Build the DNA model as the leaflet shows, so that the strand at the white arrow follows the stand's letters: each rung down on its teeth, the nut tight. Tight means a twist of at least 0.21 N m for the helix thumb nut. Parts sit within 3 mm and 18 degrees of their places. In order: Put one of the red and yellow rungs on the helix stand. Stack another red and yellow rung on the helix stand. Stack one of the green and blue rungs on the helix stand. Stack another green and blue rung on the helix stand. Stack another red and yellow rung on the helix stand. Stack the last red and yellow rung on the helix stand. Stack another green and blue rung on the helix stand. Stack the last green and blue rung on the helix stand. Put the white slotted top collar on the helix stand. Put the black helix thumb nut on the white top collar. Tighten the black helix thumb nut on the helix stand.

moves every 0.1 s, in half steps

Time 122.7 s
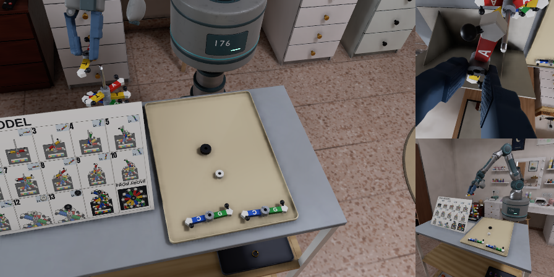C554 R440670427495577436600500492023e495557518

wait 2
R502496502
R504496502
R518500503
R532504503502500500500
R536506503
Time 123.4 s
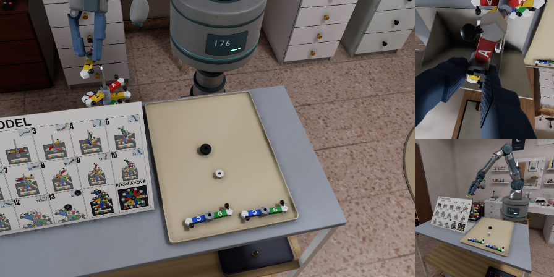C554 R443671427494577436600500491023e496557518

R530510502
R516514503500498500500
R506516502
R502518502
R502524504
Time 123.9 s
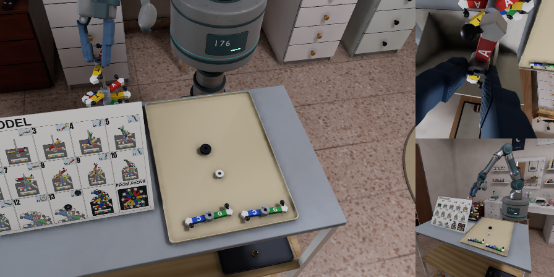C554 R446675427495577437600500492023e496557516

R502542504
R502560502
R502562502
R502554502
R502542502
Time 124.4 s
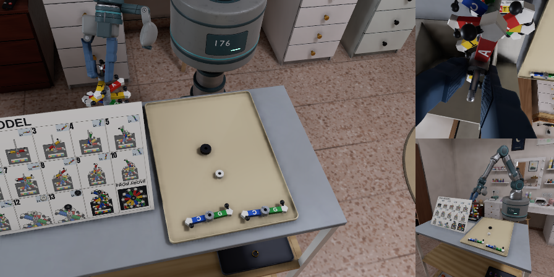C554 R447690427495577437600500492023e489563509

R502530502
R502518502
R502512502
R502506502
hold
